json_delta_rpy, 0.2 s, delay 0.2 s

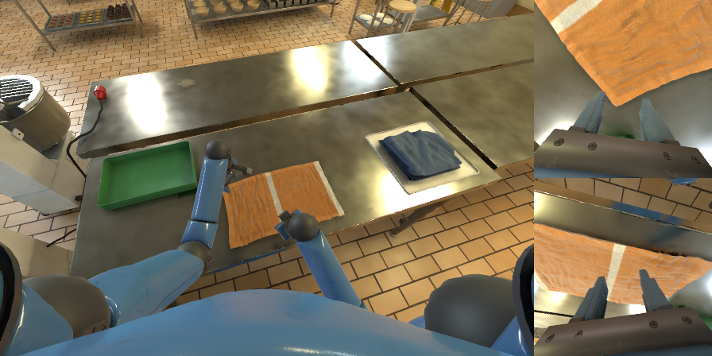R 384 -65 110, 40 13 -91, -61 78 -16, 51. L 550 148 115, 9 -2 -100, -91 40 -9, 56. Base. Head 0 57. Camera 100 0 854, 54 0 -84, 0 -100 0

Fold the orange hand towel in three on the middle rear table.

{"right": {"position": {"x": 1.4, "y": 10.3, "z": 1.1}, "rotation": {"roll": 0.8, "pitch": 2.7, "yaw": -4.1}, "grip": 0.58}, "left": {"position": {"x": 15.2, "y": -13.4, "z": 0.3}, "rotation": {"roll": 0.5, "pitch": 0.4, "yaw": -8.6}}}
